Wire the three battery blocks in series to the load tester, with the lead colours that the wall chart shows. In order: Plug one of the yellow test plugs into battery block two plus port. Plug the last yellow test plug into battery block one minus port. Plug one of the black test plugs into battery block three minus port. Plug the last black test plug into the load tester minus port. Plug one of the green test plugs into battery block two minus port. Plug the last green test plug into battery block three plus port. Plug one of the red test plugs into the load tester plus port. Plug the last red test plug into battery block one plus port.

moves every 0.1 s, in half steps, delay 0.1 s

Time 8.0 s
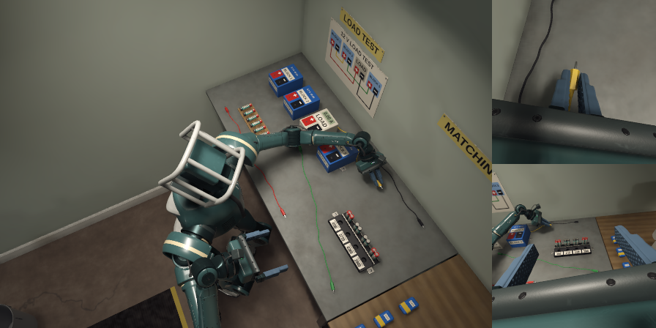C560 R502749323589530534540485410110e450790257 L614849423540573445410520462013e523829475

L439460609530512466500e414458606
L445462602531510470500e419450588
L448462593531510475500e423472562
L448462593532510477500e427490542
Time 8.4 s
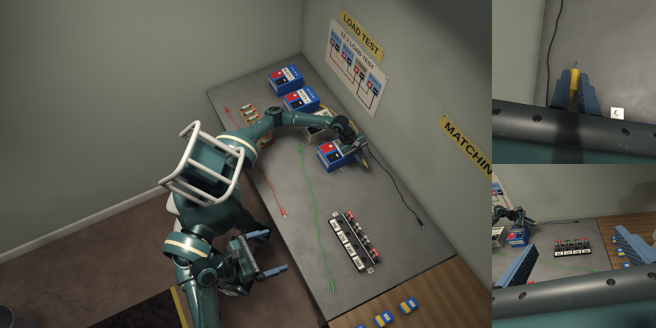C560 R501749324589530534540485410110e450790257 L601840445554572456416549476013e505822498

L447462599535508477500e428510528
L443462604539508479500e429526515
L438464610543508482500
L431470611547508484500
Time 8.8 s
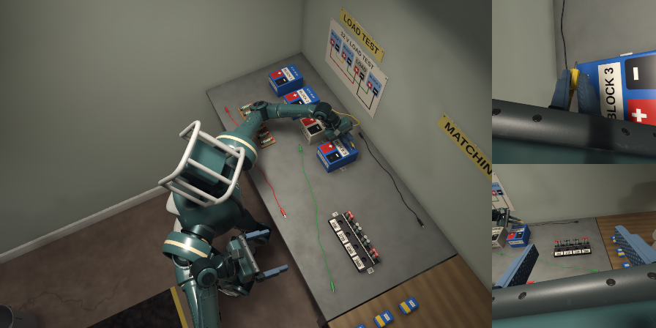C560 R501749323589530534540485410110e450790257 L589832464564571470425566496013e489823504

L424478611548508486500
L419486610548508490500
L416494609551508493500
L415496608551508498500
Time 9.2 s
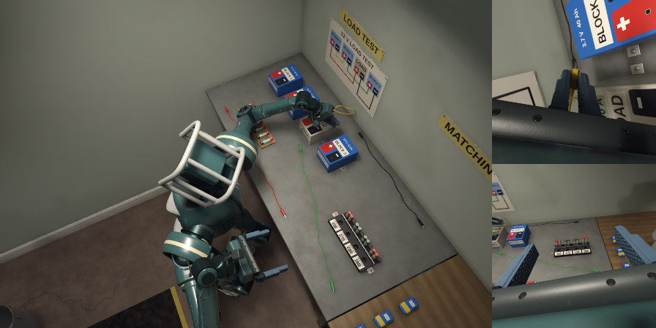C560 R501749323589530534540485410110e450790257 L573827487571570490433571525013e473831504

L415496608552508502500
L415496608552508507500
L414498606551508510500
L414498603551508512500
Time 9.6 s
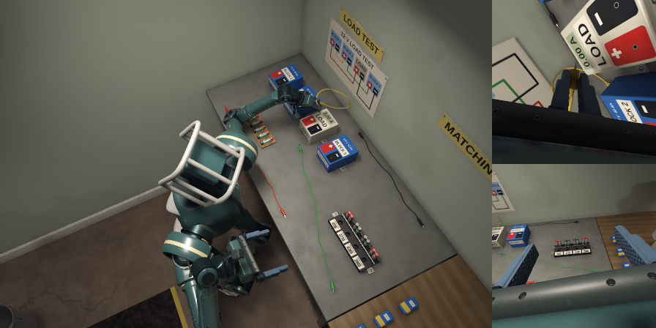C560 R501749323589530534540485410110e450790257 L556826509571570511436556553013e457833502

L417498604551508517500
L419502600546508520500e442488488
L424506592543506522500e448488486
L437514576537506521500e454490484
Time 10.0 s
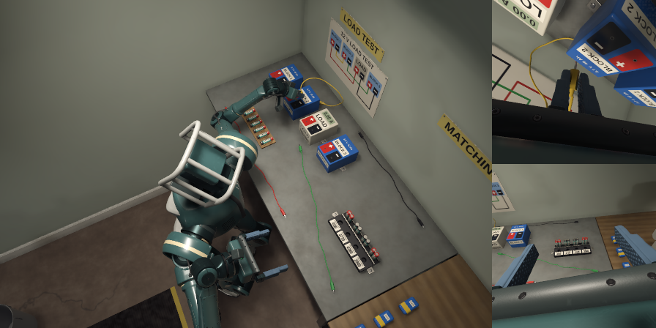C560 R501749323589530534540485410110e450790257 L539825530565569532436526573013e443831499

L457522554530504516500
L473528532519502511500
L489526512509500506500
L498518501504500502500
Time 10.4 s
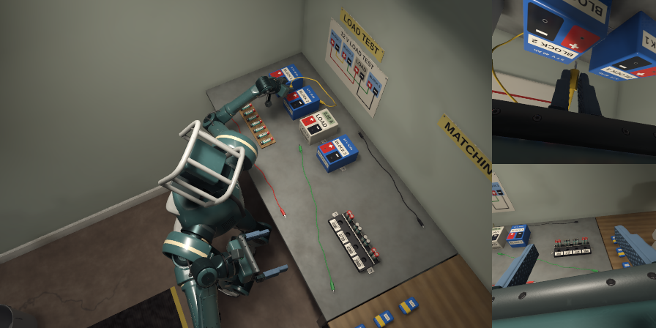C560 R501749323589530534540485410110e450790257 L529830542558568545437501578013e435830496

L502508499
hold
hold
hold
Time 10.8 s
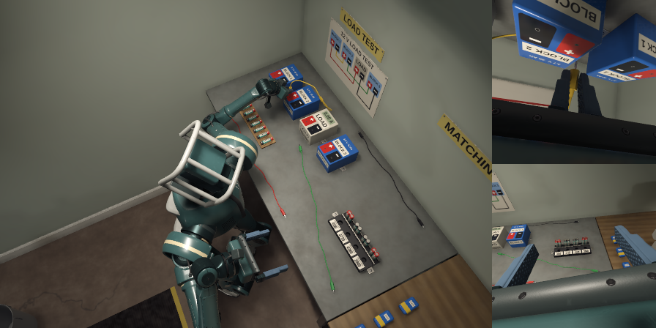C560 R501749323589530534540485410110e450790257 L528832543557567547437499578013e434831495

L499508498498500501500
L500514496
L500518493498500501500
L499518491498500501500
